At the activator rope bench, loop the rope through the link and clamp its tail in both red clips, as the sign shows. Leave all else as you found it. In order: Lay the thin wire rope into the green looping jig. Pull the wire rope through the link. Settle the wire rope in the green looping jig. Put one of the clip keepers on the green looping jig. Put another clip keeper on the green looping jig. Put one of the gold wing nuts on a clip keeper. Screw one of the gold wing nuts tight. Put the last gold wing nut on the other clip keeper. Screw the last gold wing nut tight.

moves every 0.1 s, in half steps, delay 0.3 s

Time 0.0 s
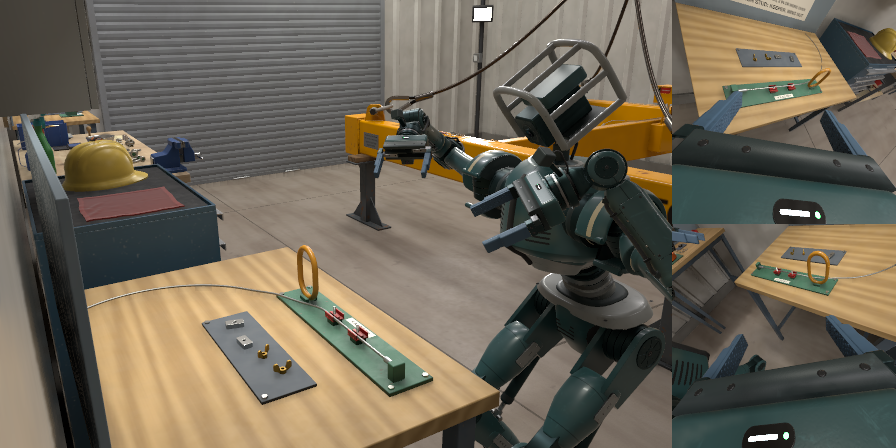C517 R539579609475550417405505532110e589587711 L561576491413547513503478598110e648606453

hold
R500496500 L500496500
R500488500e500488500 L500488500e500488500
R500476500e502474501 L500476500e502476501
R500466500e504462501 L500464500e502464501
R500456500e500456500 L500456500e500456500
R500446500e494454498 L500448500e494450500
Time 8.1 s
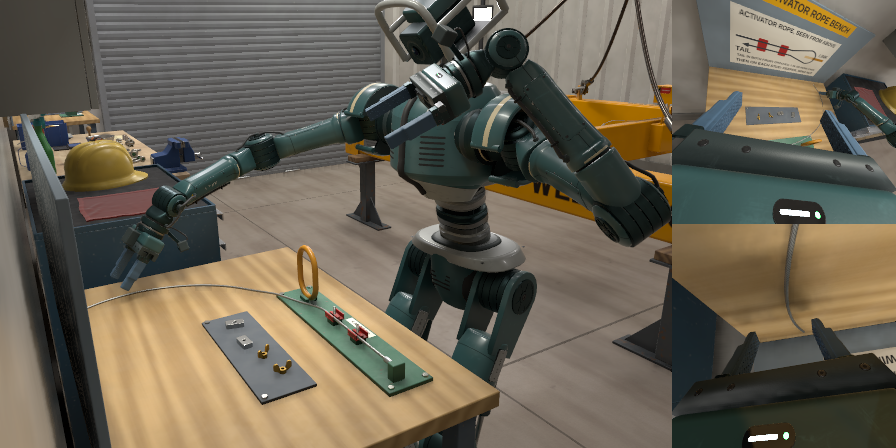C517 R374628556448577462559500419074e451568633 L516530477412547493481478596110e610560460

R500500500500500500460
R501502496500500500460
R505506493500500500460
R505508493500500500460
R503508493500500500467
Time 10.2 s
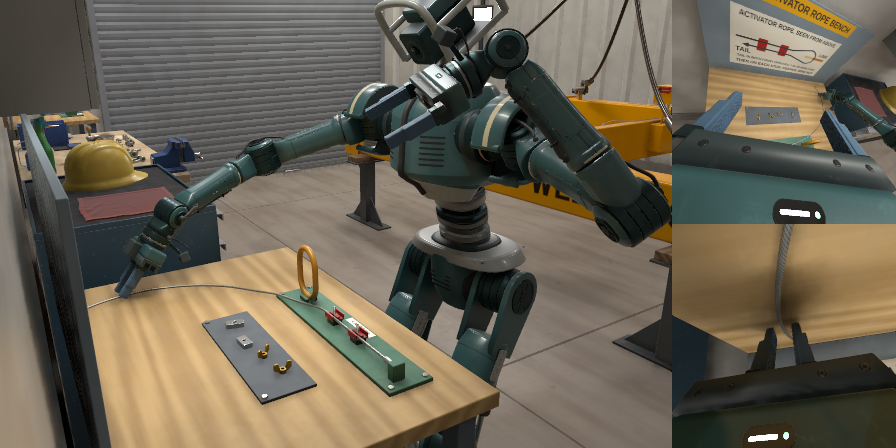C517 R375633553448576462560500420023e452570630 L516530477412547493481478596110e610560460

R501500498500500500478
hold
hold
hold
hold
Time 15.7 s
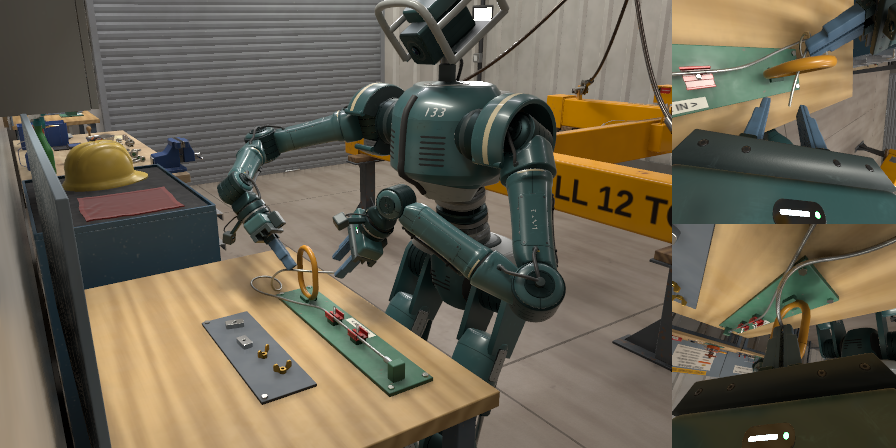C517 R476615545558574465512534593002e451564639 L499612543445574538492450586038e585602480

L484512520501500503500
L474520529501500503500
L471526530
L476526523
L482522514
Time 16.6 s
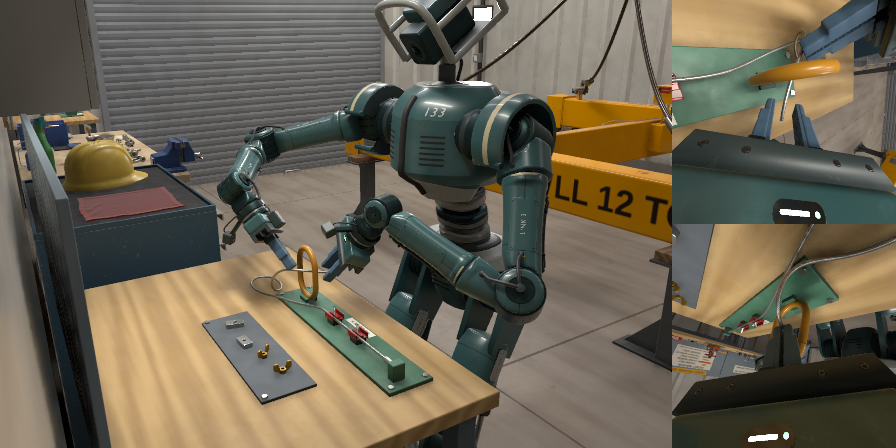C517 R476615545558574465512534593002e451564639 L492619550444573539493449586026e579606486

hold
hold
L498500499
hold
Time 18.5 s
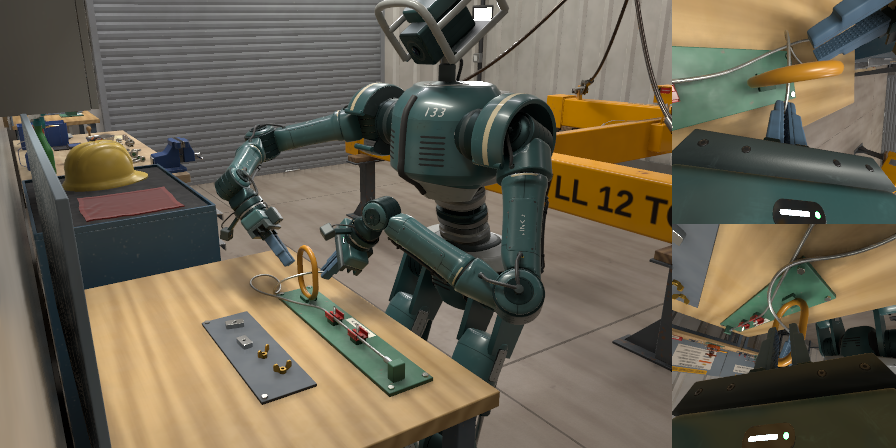C517 R473610546557575466511534593021e450561641 L492619550444573539494449586004e581606486

R520438482496440533500 L569502466471538502500
R528464477498436533500 L560506455469542503500
R532486472498434533500 L552508449467542502500e534444451
R536500467497434535500 L548510437467542502500
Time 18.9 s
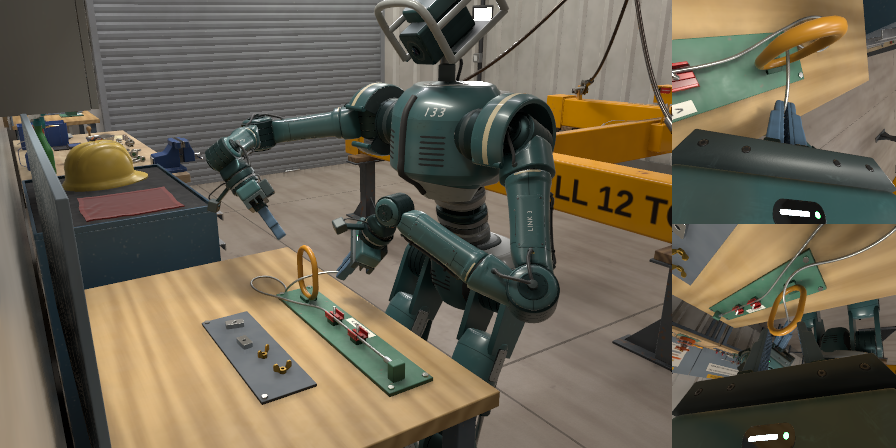C517 R472594547553583480480535592036e448552632 L504619546451579537511463592004e587600478

R539506466497434535500 L546512425469542503500
R543508467497434535500 L545514417471540504500
R546514469497434535500 L545514410471538504500
R551520468498436533500 L543514410474534505500
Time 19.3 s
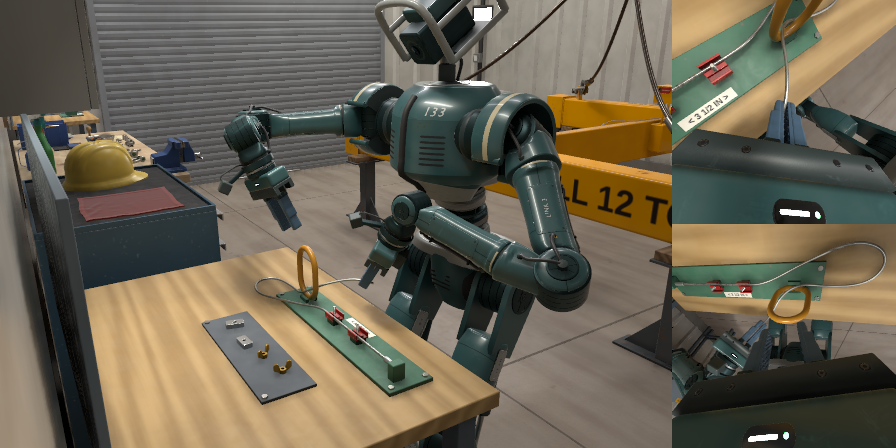C517 R479592541534594500432525569036e449547614 L515621534459586531539486591004e596588469

R555526468498436533500 L541512409477530504500
R556528466498436533500 L541512409480526503500
R557532464497434535500 L540514408482522502500
R548544469498438533500 L540512408487516501500
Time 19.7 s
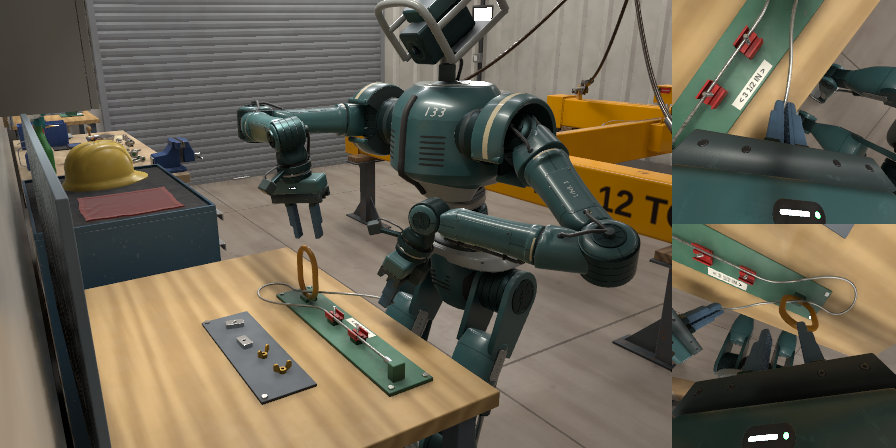C517 R490595534507599508404504529036e454543597 L524625516464590523562505578004e612573464

R532568478497446529500 L537510409490512503500
R516582487498458521500 L537508409493510502500
R506584496499468515500 L538508407496506500500
R501568498498480510500 L538508407497504501500
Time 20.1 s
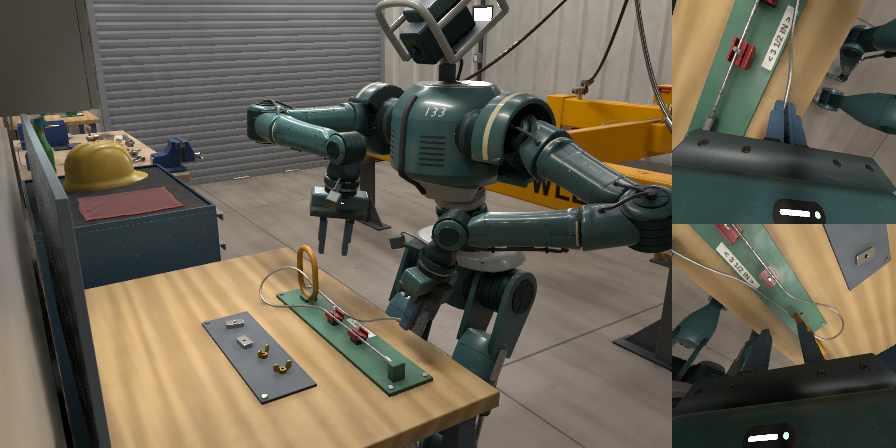C517 R501603527479598503404479483036e463543582 L533628496466592517573515567004e624560465

R500546500498488506500 L537506409497502501500
R498526499499494504500 L537502409
L539500410
L541496411
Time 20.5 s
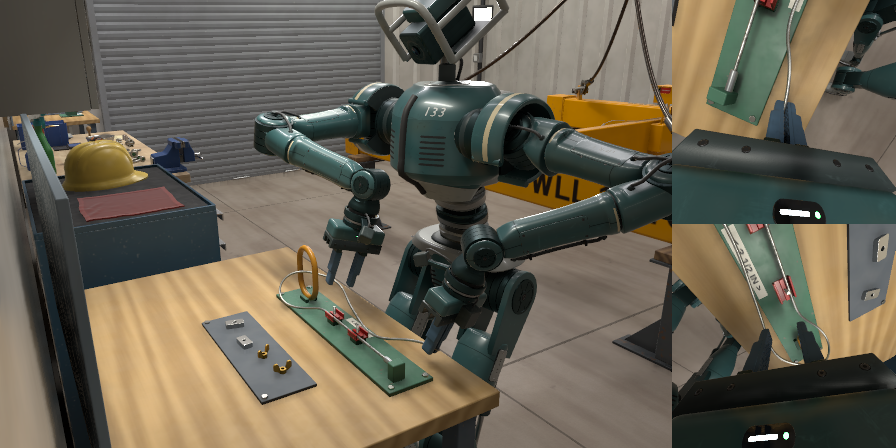C517 R502619526468595496412469464036e466548578 L541630477466593516576517563004e631550468

L540492413
L535486419500502500500
L529480430
L524476438500504500500
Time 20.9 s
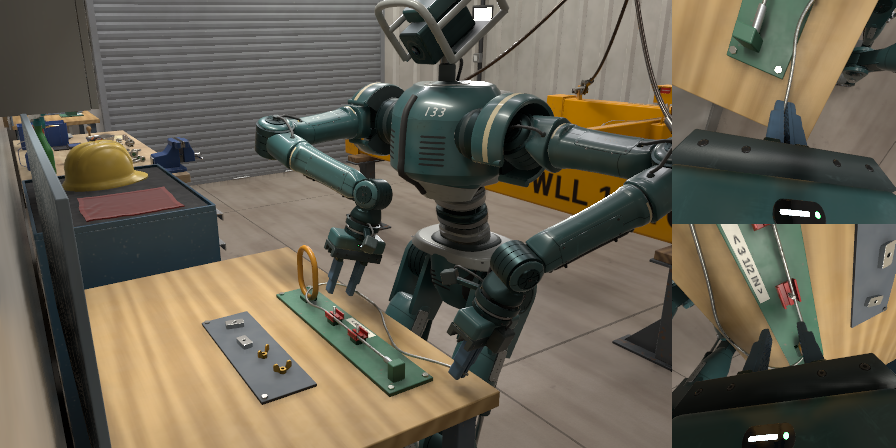C517 R502621526467594495413468462036e466549578 L550630458466593516576517563004e634545469

L520474443501506498500
L517472444501506498500
L517470444501506498500
L516472453501504498500
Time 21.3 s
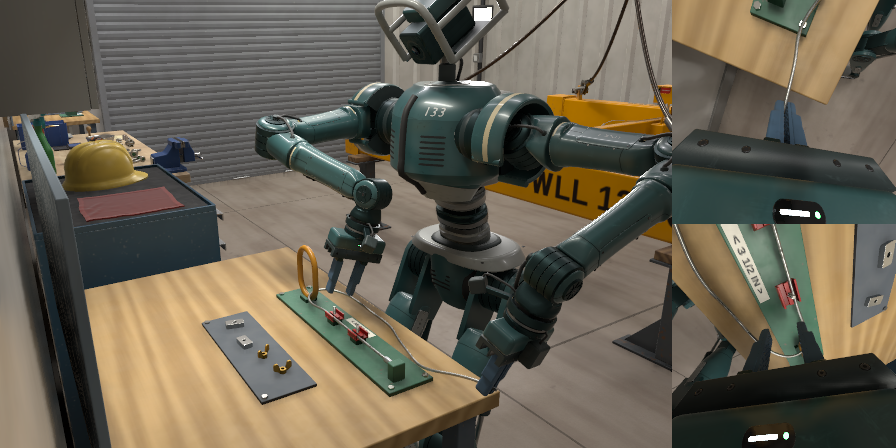C517 R502621526467594495413468463036e466549578 L556625442467593518578516561004e634544469

L511480466501504498500
L508488479
L504494489
hold
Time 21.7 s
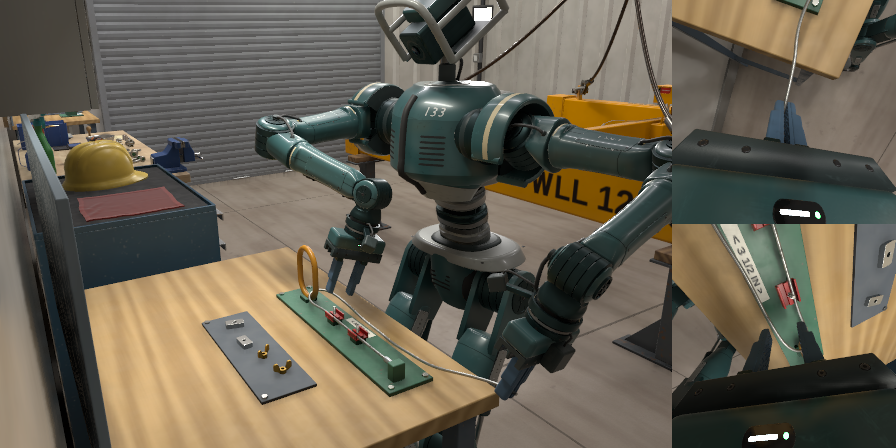C517 R502621526467594495413468463036e466549578 L559620432469593520580514558004e632547468

hold
hold
hold
L500500500
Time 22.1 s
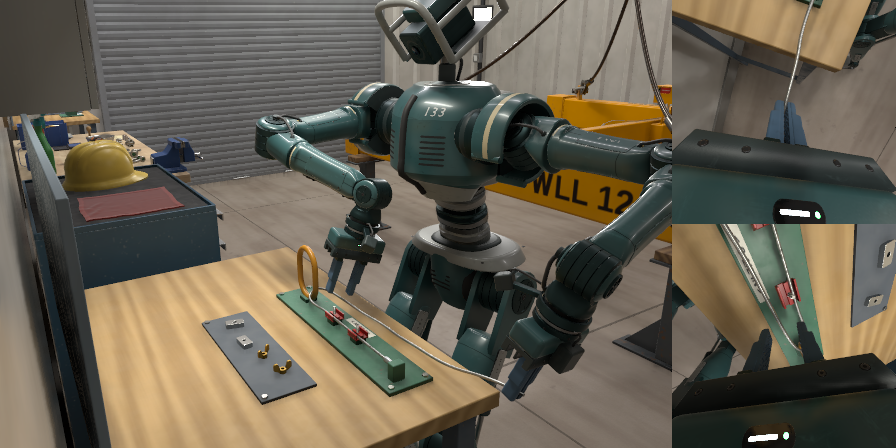C517 R502621526467594495413468463036e466549578 L560619431470593520580514558004e632547468

hold
hold
hold
hold
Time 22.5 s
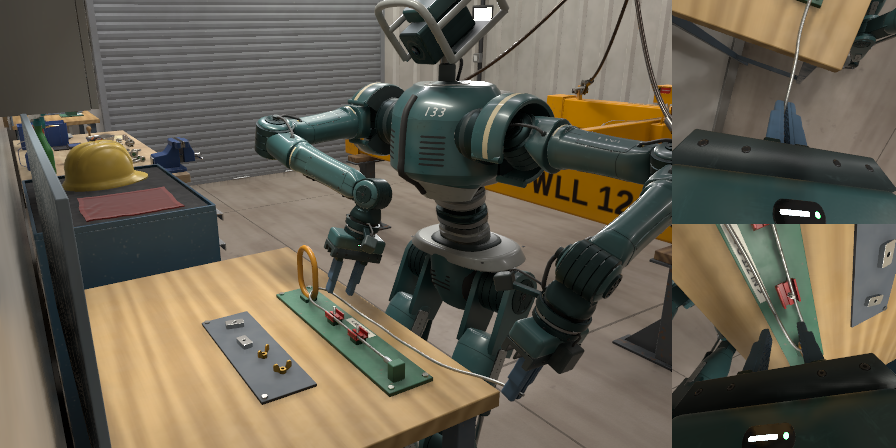C517 R502621526467594495413468463036e466549578 L560619431470593520580514558004e632547468

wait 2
R500502500501500498488
R499508502503498493500
R499516502506498485500
R497526503512500475500
R497532503516500465500
R497528503512498468500
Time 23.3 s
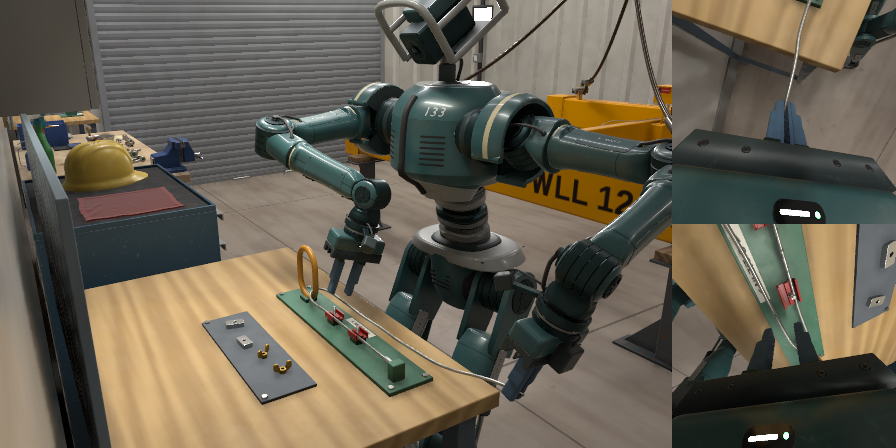C517 R502622526470595497412471461024e465550580 L560619431470593520580514558004e632547468

R499520504509498478500
R499510502
hold
R500500500500500500500
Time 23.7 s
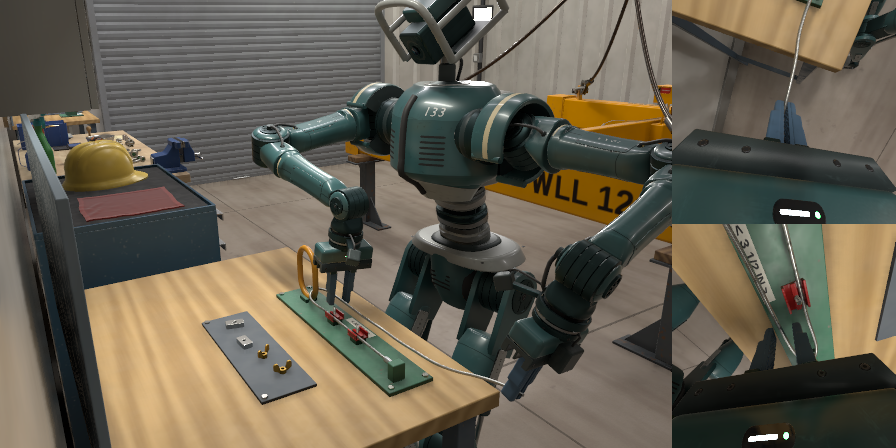C517 R501628527492599507409496459024e462556584 L560619431470593520580514558004e632547468

R500500500
R500500500500500500489
R502496501
R501492503502502501478
hold
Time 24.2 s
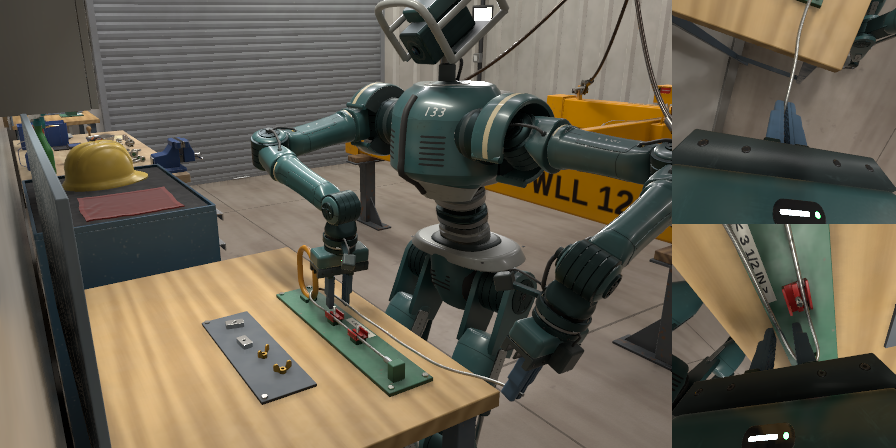C517 R501629527494600507409497459024e462557584 L560619431470593520580514558004e632547468

hold
hold
L499500497
R494504498 L493504491504504495500
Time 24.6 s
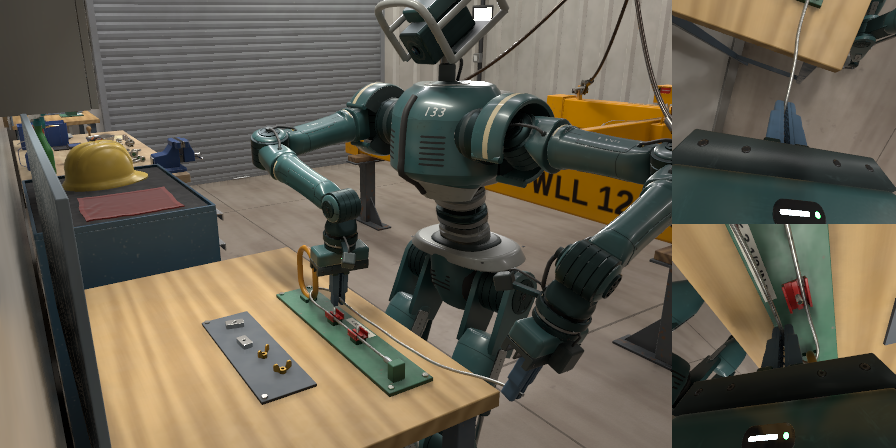C517 R501628527493599508409497460004e462556584 L560619431470593520580514558004e632547468

R489506496 L486510482507508492500
R481506493 L478516474508510490500
R479504492 L473516470506510490500e437546476
R481504495500500500500 L478512474504508489500e440534479
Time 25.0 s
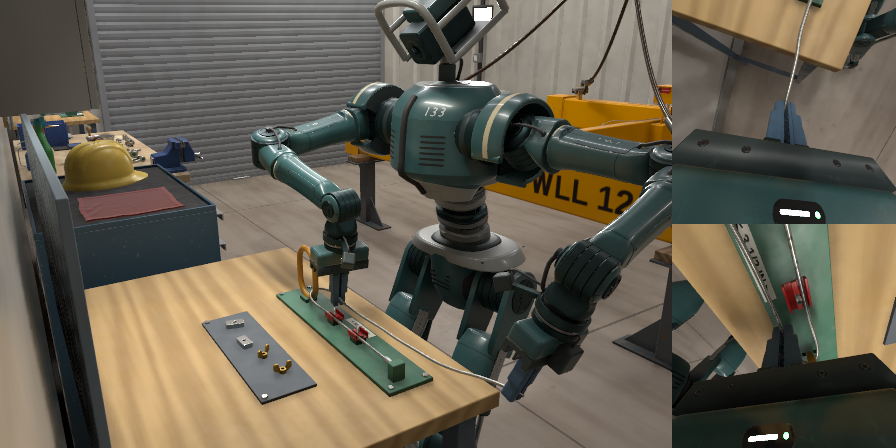C517 R500628526493599508409497460004e462556584 L558620429473593523582510556004e628552466

R485502499 L486510482504508489500
R490504503 L498522489
R492508503 L503536493503502499500
R494512504 L505548493504500501500
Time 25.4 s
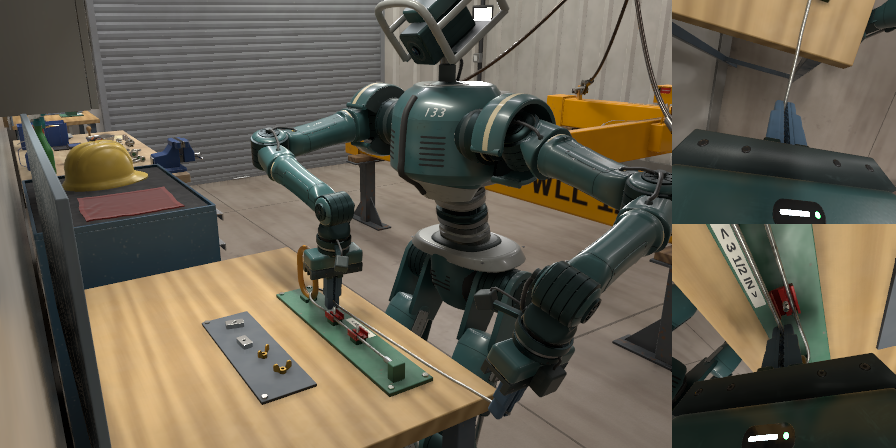C517 R497629524494600507409498459004e462557584 L553623425481594529586502551004e616560462

R496512505 L505552493505498504500
R498514506 L505546493503498503500
R498516506 L504534495501500503500
R498514506 L501520503500500500500
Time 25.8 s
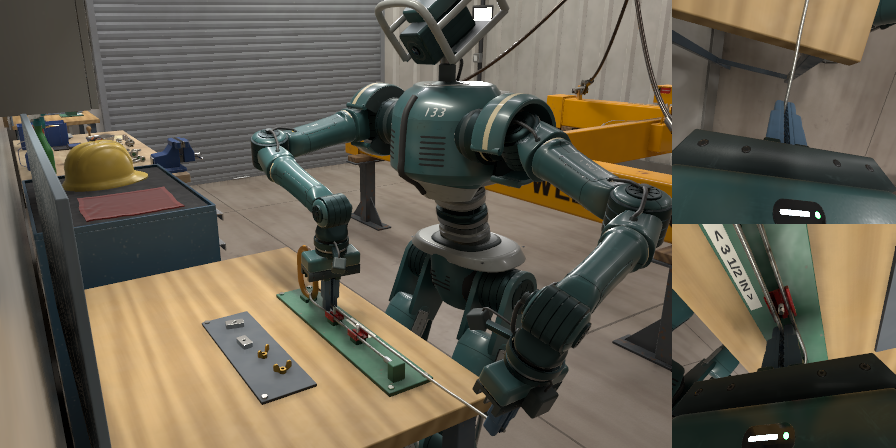C517 R497630524494600507409497459004e462558584 L553632425481592534587499549004e612565462

L498508510
L497502507
hold
hold
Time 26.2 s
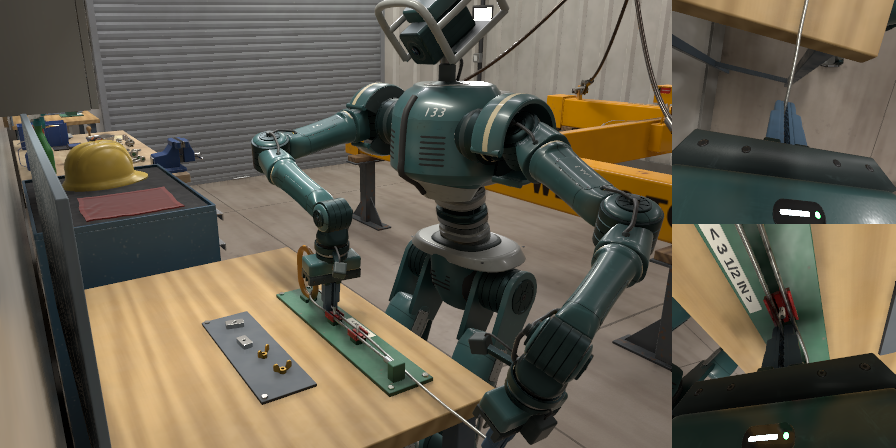C517 R497632524494600508409497459004e463559584 L552637425480591535587500549004e611567462

hold
L500500500502500501518
hold
L500498500500500500500
hold
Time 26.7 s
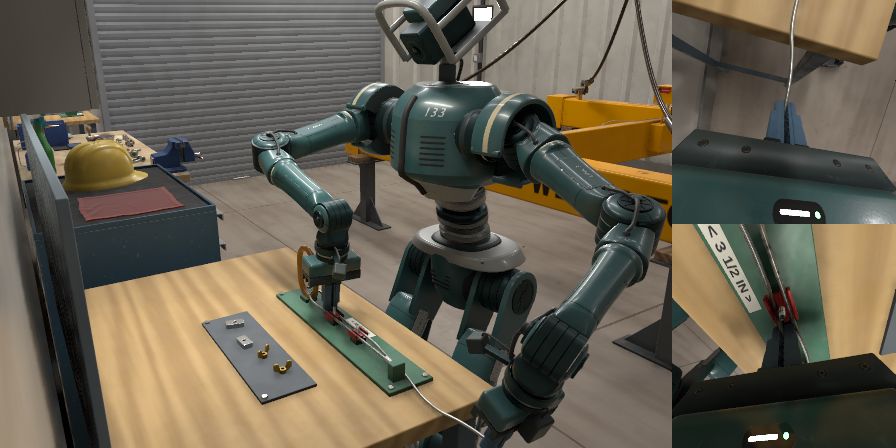C517 R497632525494599508409497459004e463559584 L552637426480591535587500550006e611567462

R499504504502500501519 L500498500
R506502507 L497488501
R512500509 L497474503
R504490506 L493450506500496500500
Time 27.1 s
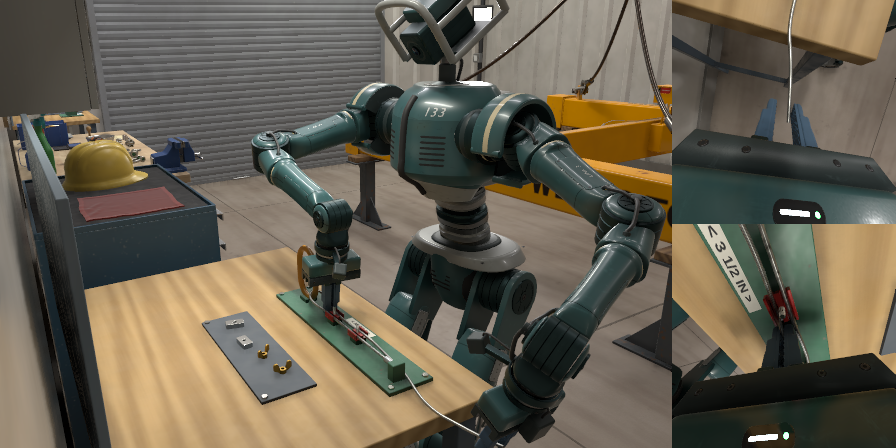C517 R497632525494599508409497459004e463559584 L552637426480591535587500550022e611567462

R496478500500502500532 L486434509501490503532
R493456497496500499500 L458434520503470508500
R478438490490502498500 L428444530507448516500
R446434473472506496500e467462547 L405450536509428521500
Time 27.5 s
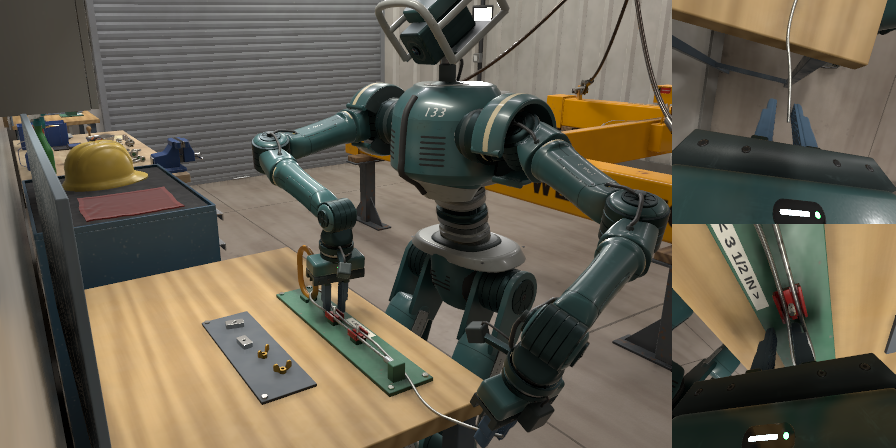C517 R499631526494599509409498459026e462558584 L551629427479592535586500551022e614563462

R410440457456512492500 L396456537509420521500
R368430443438520493500 L393462538509418521500
R496500500498500499500 L530512490498524495500
R496502500
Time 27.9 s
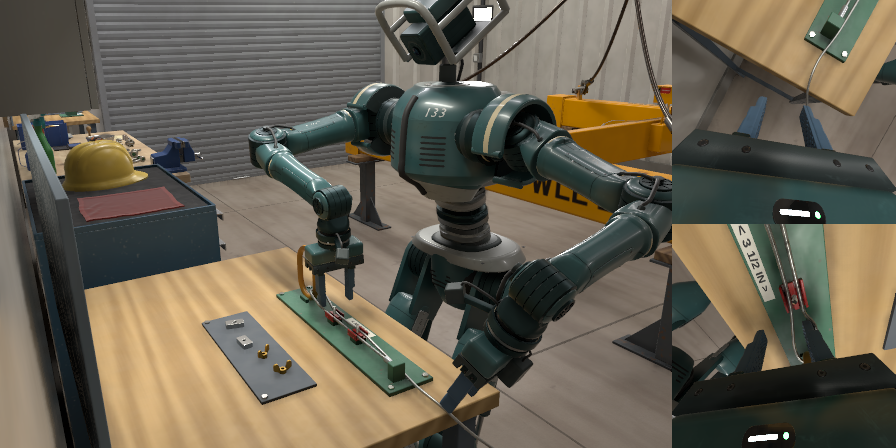C517 R499626526505600502409506458048e459557590 L536618433456586525558506582054e621559463

R493496495495502507496
L510508497501510498500
hold
hold
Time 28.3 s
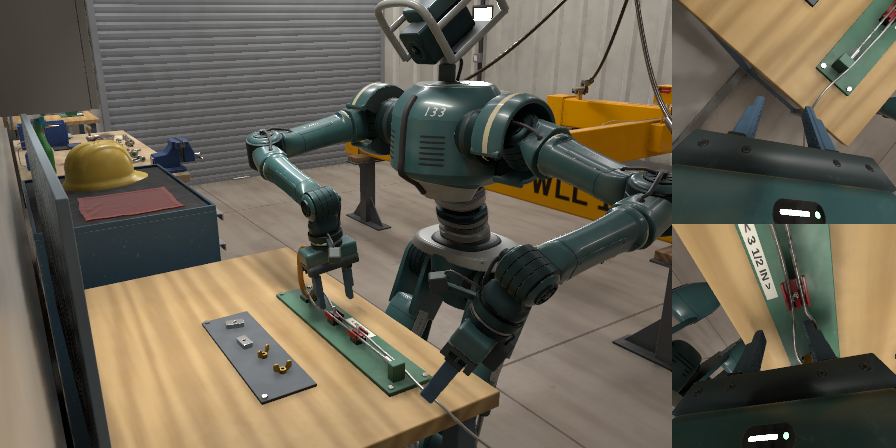C517 R500626527510599504410511457053e458558591 L536618432457587525559506580054e620559463

hold
L500500500
hold
hold
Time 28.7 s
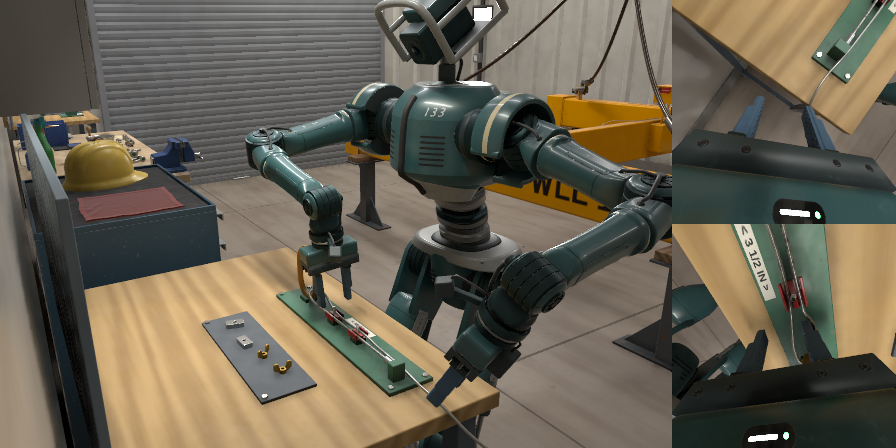C517 R500627527508600503410508458048e458558590 L536618432458587526560505580054e620559463

hold
R497496497499500504493
R501496498
R503494499
R504496501
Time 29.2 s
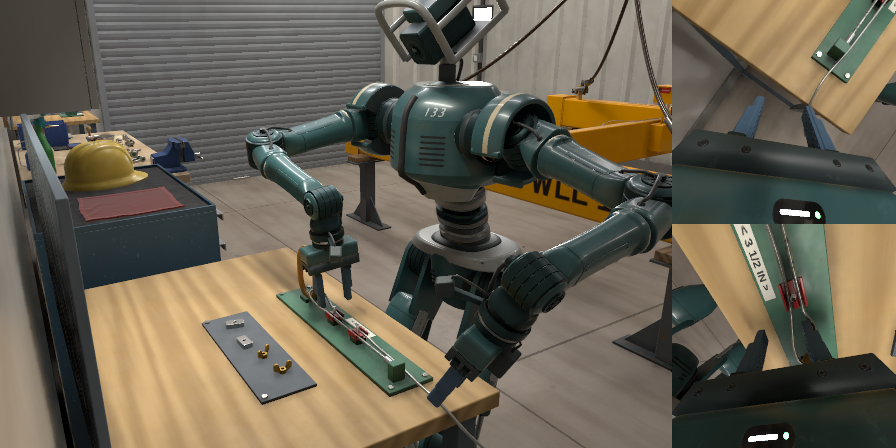C517 R499627527507600503410507458044e458558590 L536618432458587526560505580054e620559463

hold
hold
hold
hold
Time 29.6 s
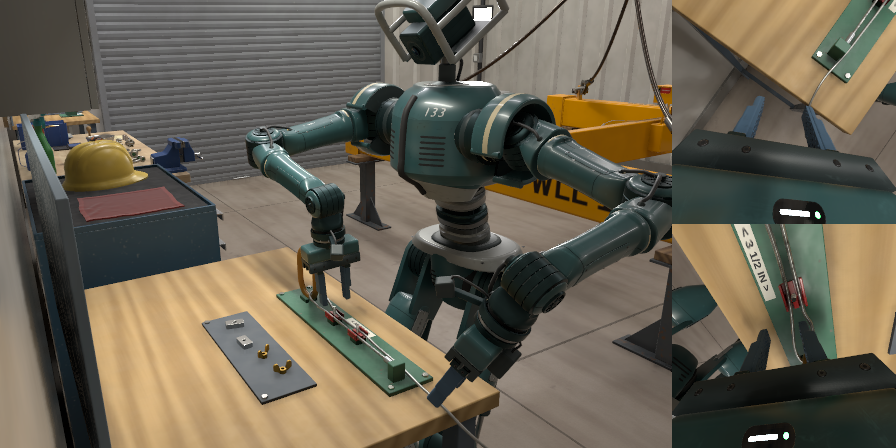C517 R500626527506600502409506458041e458557590 L536618432458587526560505580054e620559463

hold
R500492500 L492496503499494502500
R500484500 L482492508500486504500
R500478500 L465484512503474508500
R501472498 L449478517505460510500
R498456495498502499500 L431474523506444513500
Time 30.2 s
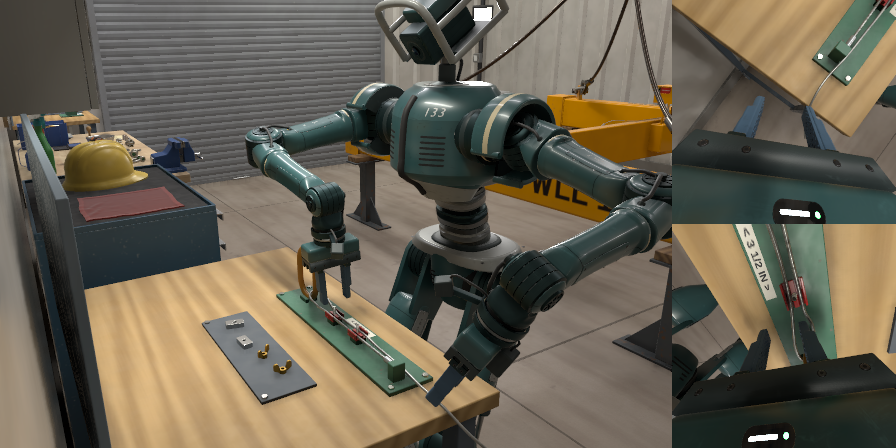C517 R500624527506600502409506458041e458556590 L535617433456586524556506582054e621559463

R490446494494502498513 L421474527507434516500
R464456493484504496500 L418478530508434518500
R435476490477506493500 L423484528506438517500
R411490487467510492500 L431492525507442516500
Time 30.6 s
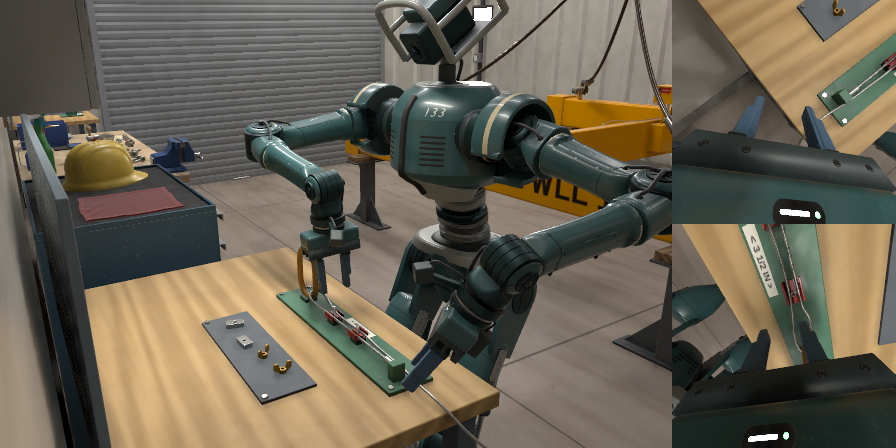C517 R499616526506600500409506459042e457552591 L521612438442581507521506598054e622557464

R392500484459512491500 L438494521507448516500
R380508484455514489500 L454498514504460512500
R378514483455514489500 L471498508502472507500
R382518483455512489500 L486500503503484503500
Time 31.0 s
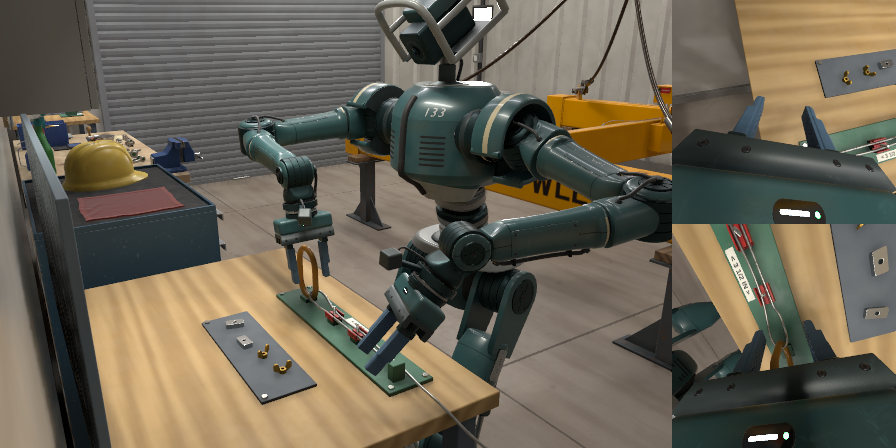C517 R478612522513596473407502464054e451554608 L505609444433573482476501597054e617562463

R388522485457512490500
R409528486466510493500
R439536485477508498500 L501500498
R472536485487504499500e505522498
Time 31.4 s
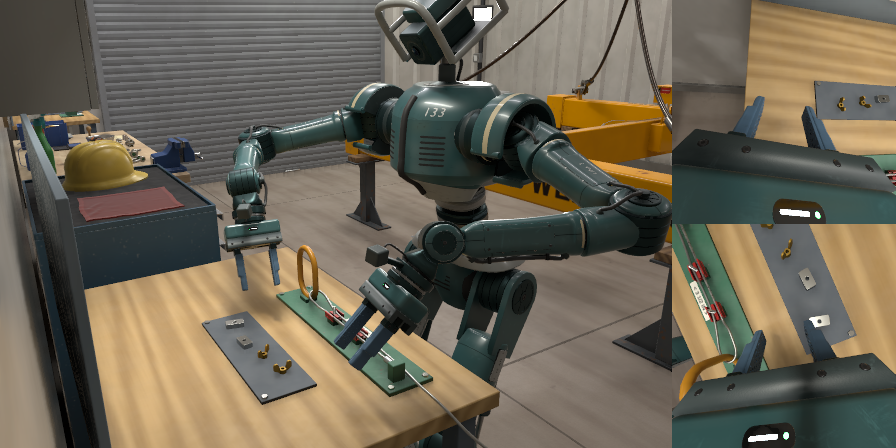C517 R454617519517581444404501472054e450564624 L502609445434571477467499594054e614565462

R492528488
R498518493
hold
R503502499
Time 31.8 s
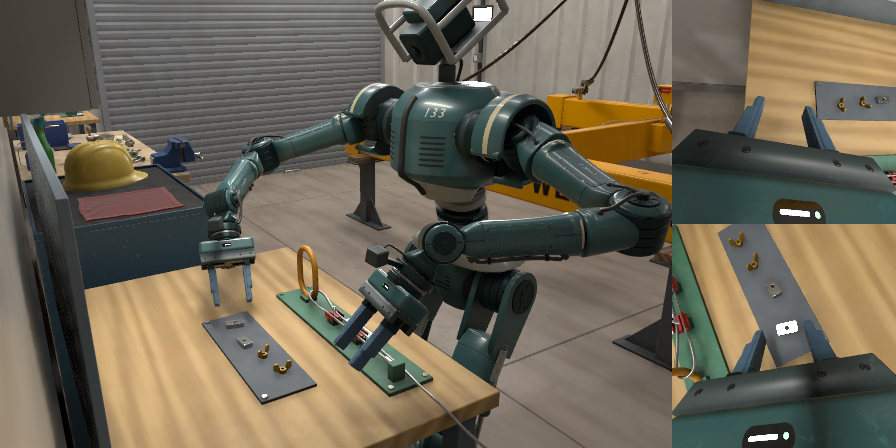C517 R448623516516577438403500474054e451569625 L502609444434571477467499594054e614565462

hold
hold
R500500500
hold
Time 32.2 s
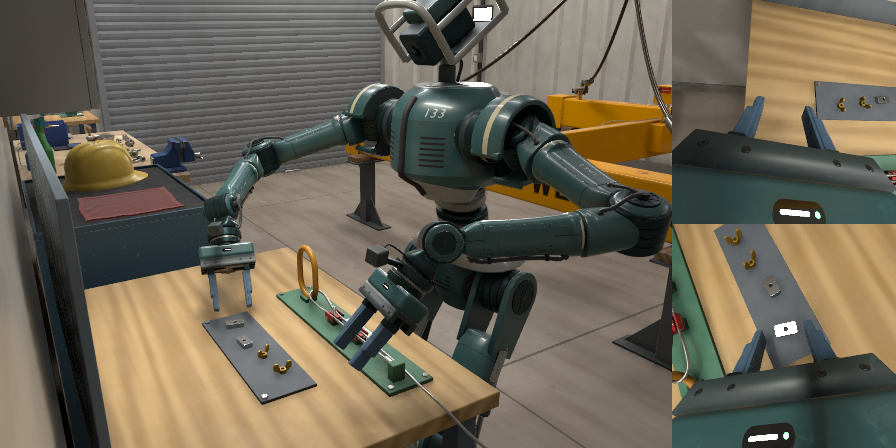C517 R448624516516577438403500474054e451570625 L502609444434571477467499594054e614565462

hold
L502500501
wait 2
R500500500500500500494
R500506494498500499500
R502514490498498499500
R503524486497498501500
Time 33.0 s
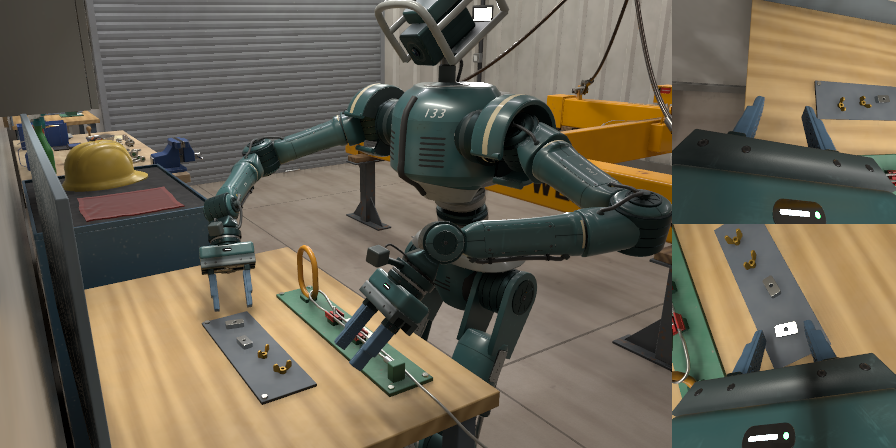C517 R448624516516577438403500474053e451569625 L502609445434571477467499594054e614565462

R503528486497498501500
R502526490
R502518494
R501510498
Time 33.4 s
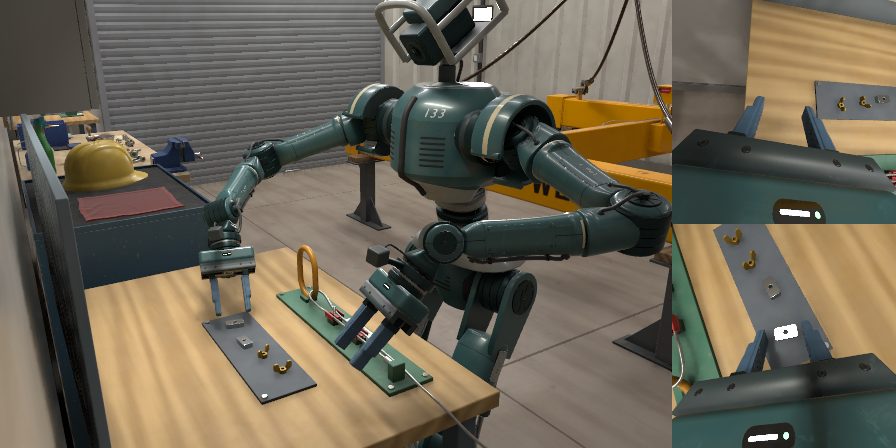C517 R449627514517576437404499473048e452572622 L502609445434571477467499594054e614565462

hold
hold
R500500500500500500460
R500502500500500500460
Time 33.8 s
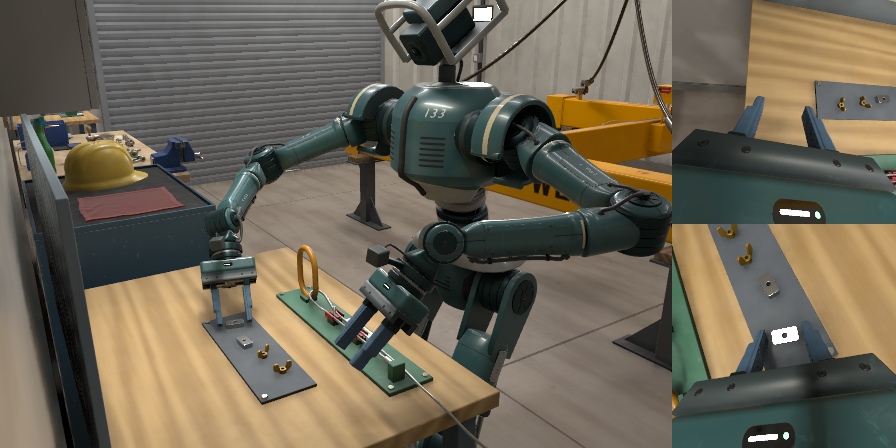C517 R449631512517575437404499473048e453574621 L502609445434571477467499594054e614565462

R500502500500500500460
R500502500500500500464
hold
hold
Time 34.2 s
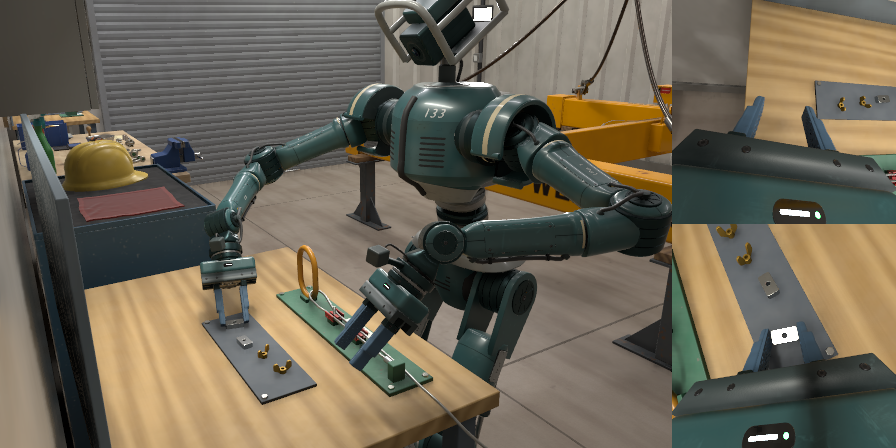C517 R449631512517575437404499473035e453574621 L502609445434571477467499594054e614565462

R500488500
R503474499
R509454493500510500500
R520446488503522499500
R535452481504536500500e493474495
R545466477507546498500
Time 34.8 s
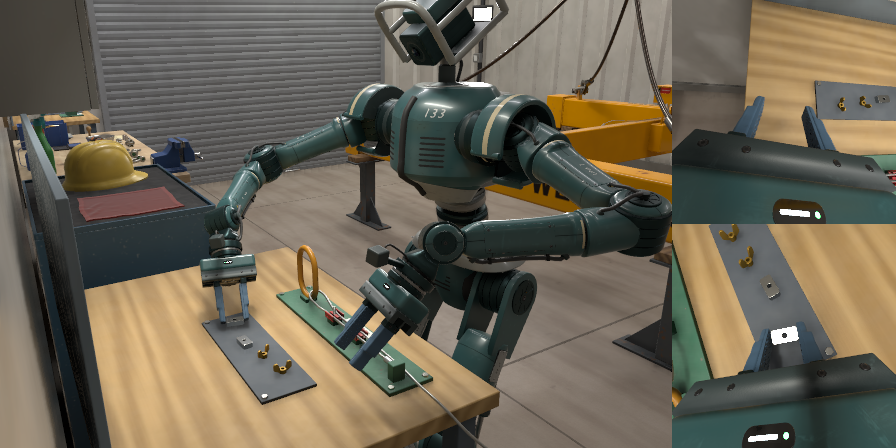C517 R449627512517576437404499474035e452571622 L502609445434571477467499594054e614565462

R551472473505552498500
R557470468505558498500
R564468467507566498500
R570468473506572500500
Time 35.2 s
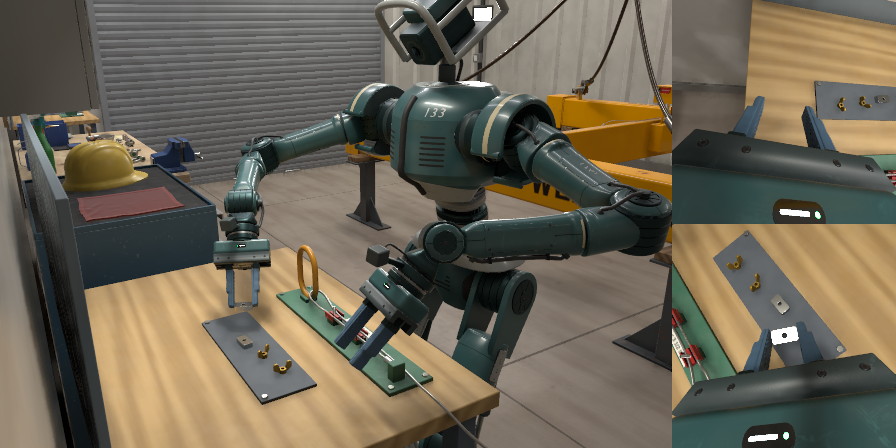C517 R459617508497578437400501506035e451567618 L502609445434571477467499594054e614565462

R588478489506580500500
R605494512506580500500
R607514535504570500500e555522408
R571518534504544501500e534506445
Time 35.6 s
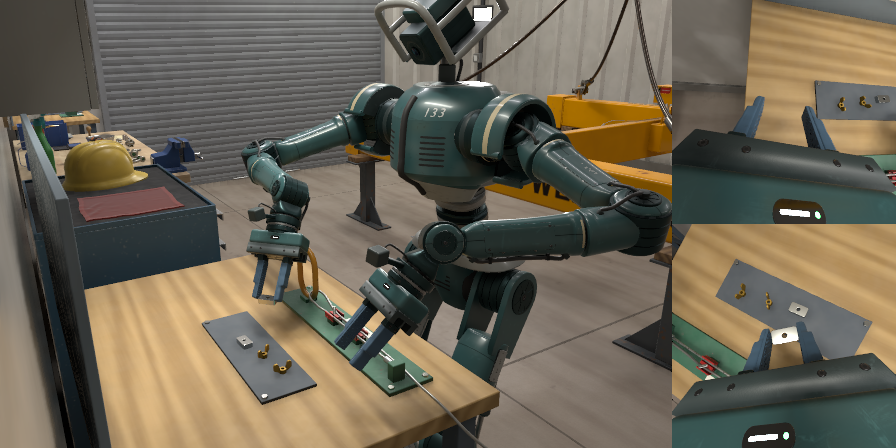C517 R472611503472580446412501547023e457569599 L502609445434571477467499594054e614565462

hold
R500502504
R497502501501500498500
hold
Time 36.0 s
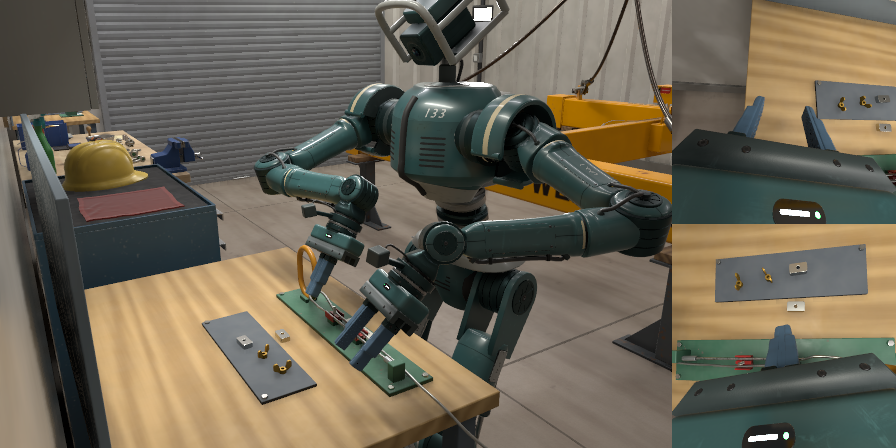C517 R490613508454581463438501579000e465571586 L502609445434571477467499594054e614565462

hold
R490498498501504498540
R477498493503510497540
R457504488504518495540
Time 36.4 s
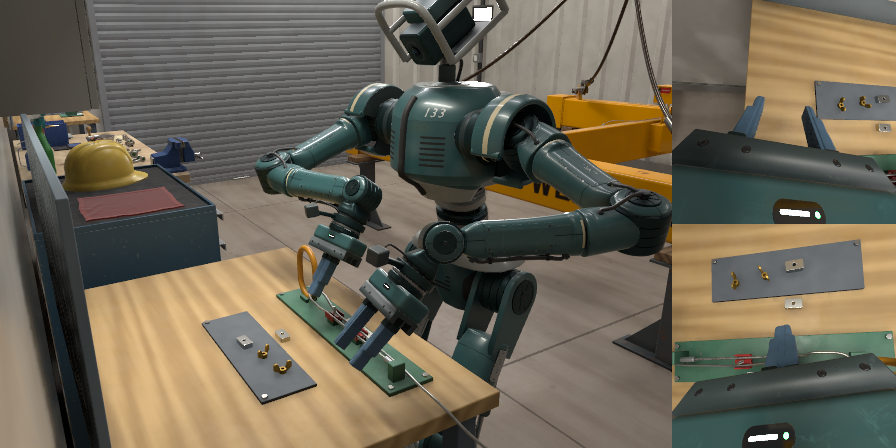C517 R490613508454581463438501579000e465571586 L502609445434571477467499594054e614565462

R444516485505522491540
R444536485505520491535
R453552488504516495500
R471548491
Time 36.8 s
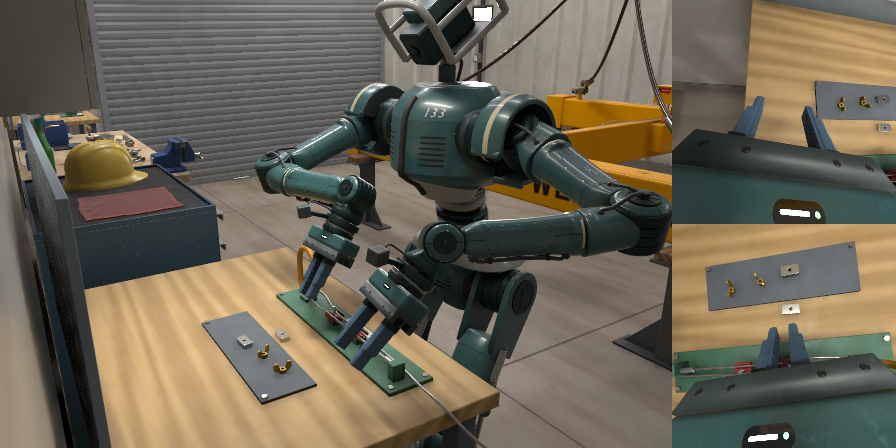C517 R482614506454584471448501585028e465571586 L502609445434571477467499594054e614565462

R485534494500502500500
R494518498
hold
hold
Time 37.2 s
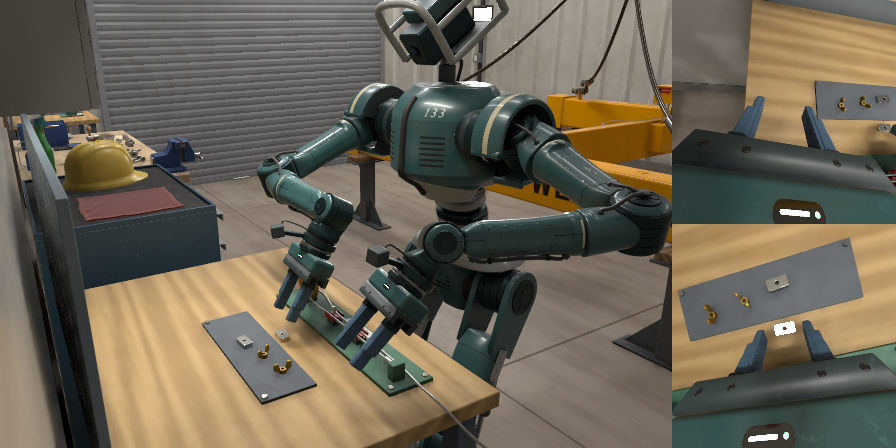C517 R475623504454586476454500589054e466574586 L502609444434571477467499594054e614565462

hold
R499506497498500499494
R495516496496500500500
R493526495495500502500
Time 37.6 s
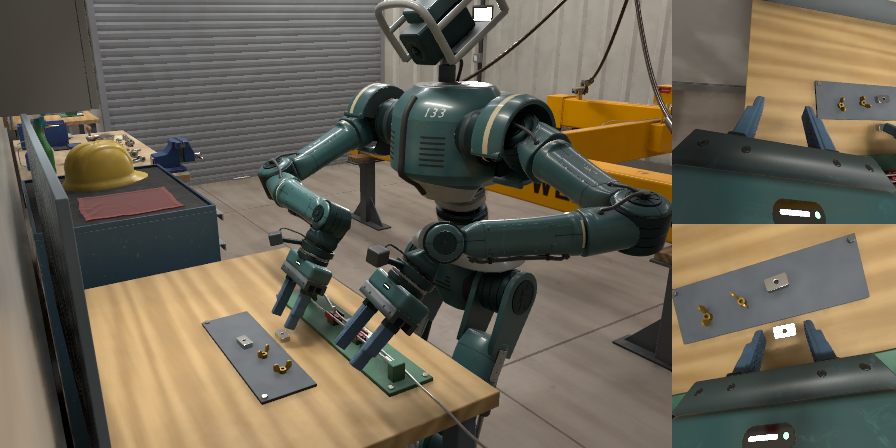C517 R474625504454586476454500589054e466575586 L502609445434571477467499594054e614565462

R493532495
R495528496
R497522497
hold
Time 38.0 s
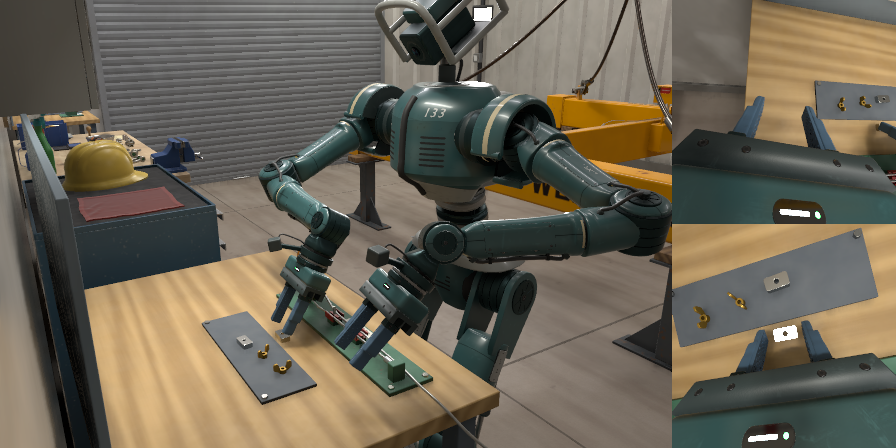C517 R473630503453584474454502589048e467577587 L502609445434571477467499594054e614565462

hold
R500500500
R500500500499500502460
R500502500499500502460
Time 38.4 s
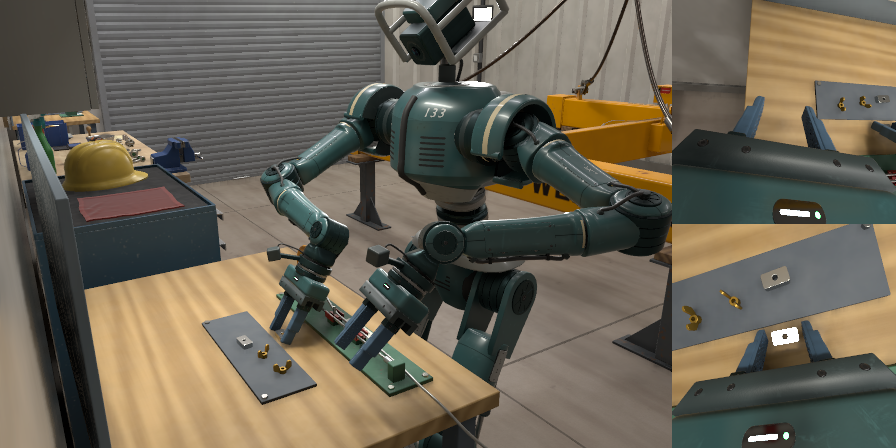C517 R473632502453585474454502589048e468578586 L502609445434571477467499594054e614565462

R500502500500500500460
R499502502500500500463
hold
hold
hold
